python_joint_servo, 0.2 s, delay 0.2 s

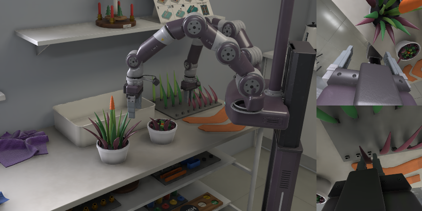R joints 38 43 34 84 0 18 1, 373 -434 86, 2 -1 -100, -64 -77 0, 22. L joints 6 39 3 87 0 50 -6, 523 237 284, 0 0 -100, 0 -100 0, 94. Torso joints 794. Base. Camera 143 1649 922, 18 -90 -39, -98 -20 2
right.servo_j([0.666, 0.750, 0.599, 1.462, 0.002, 0.310, 0.023])
right.gripper.move(0.022)
left.servo_j([0.105, 0.687, 0.054, 1.523, -0.001, 0.878, -0.104])
left.gripper.move(0.094)
torso.move(0.794)
base.move(0.000, 0.000, 0.000)

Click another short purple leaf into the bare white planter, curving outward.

right.servo_j([0.609, 0.657, 0.599, 1.531, -0.001, 0.332, 0.040])
right.gripper.move(0.000)
left.servo_j([0.106, 0.687, 0.054, 1.523, 0.000, 0.878, -0.106])
